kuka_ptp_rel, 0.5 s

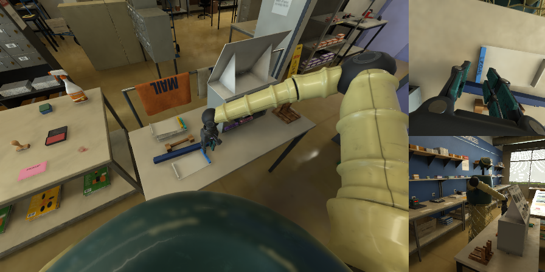R joints 103 21 58 116 -89 -57 -118, 576 52 97, -2 5 -100, -49 87 5, 38. Torso joints 764. Base. Head 8 51. Camera 125 10 766, 62 8 -78, 14 -99 0

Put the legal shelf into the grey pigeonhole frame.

PTP_REL {A1 -1.38, A2 -2.79, A3 -1.16, A4 -0.53, A5 -3.17, A6 -0.64, A7 -3.06}
GRIP(38.1)
